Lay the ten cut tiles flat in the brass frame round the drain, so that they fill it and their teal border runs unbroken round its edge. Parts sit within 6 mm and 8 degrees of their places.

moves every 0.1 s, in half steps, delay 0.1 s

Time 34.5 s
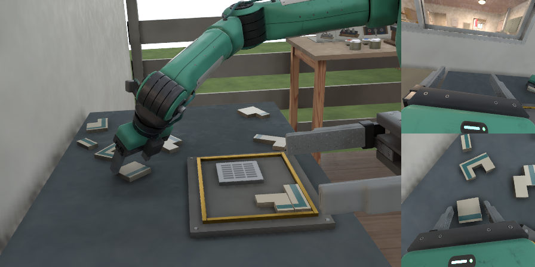C522 R458600463458581541570500571075e528535518 L523542331400508498498506600110e639607333

hold
R502504499
hold
hold
R501500502501500502472
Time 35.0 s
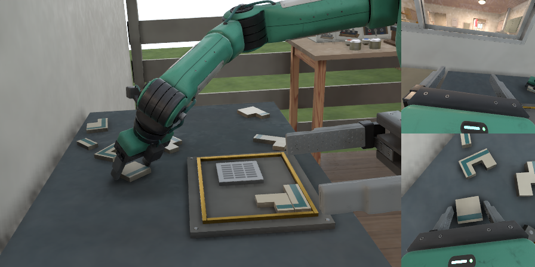C522 R458603463458581541570500571075e528537517 L523542331400508498498506600110e639607333

hold
hold
hold
R503496501
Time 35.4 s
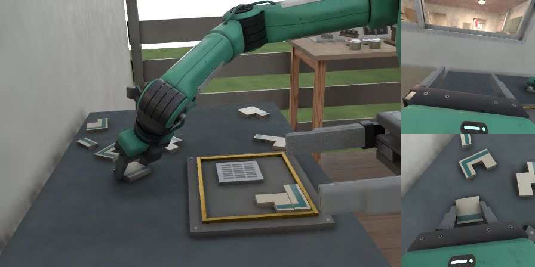C522 R458603463458580542570500571058e528537517 L523542331400508498498506600110e639607333

R503482501
R504468500
R520458497499494498500
R538456493499488498500
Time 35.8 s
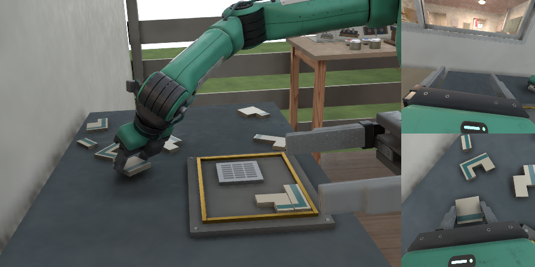C522 R459598463458581541570500572058e528535518 L523542331400508498498506600110e639607333

R561460489500482500500
R579468484500478500500
R590476482500474500500
R595484479500472500500
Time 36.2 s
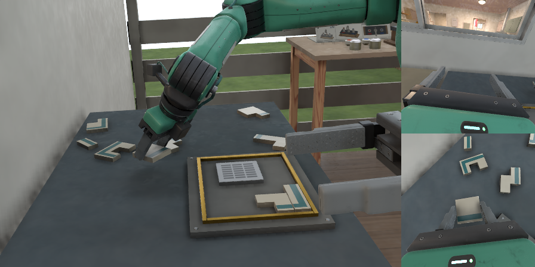C522 R475590460451581533556500583058e529529528 L523542331400508498498506600110e639607333

R600494479502470499500
R600498479502470499500e505488523
R600500479500470500500
R599500477499470498500
